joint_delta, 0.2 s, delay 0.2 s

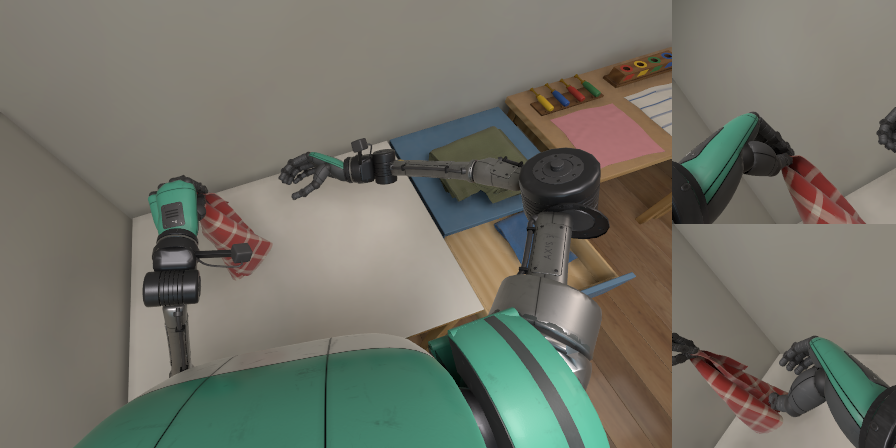R joints 96 49 -119 90 29 28 132, 532 -51 1129, -21 93 -30, 97 24 6, 44, tips 15 17 125, 21 76 125, 4 77 125, -12 77 121, -28 79 109. L joints 16 13 -19 140 -10 -70 21, 488 117 1242, 73 -6 -68, -67 6 -74, 0, tips 13 -41 125, 21 -48 125, 2 -49 126, -13 -46 122, -28 -49 109. Torso joints 382. Base. Camera 45 -62 1714, 51 -8 -86, -30 -95 -9

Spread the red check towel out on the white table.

R496383519421499518527499t500500500i500500500m500500500r500500500l500500500 L500500500500500501500500t508458474i497523488m504513492l500500500 B500500500
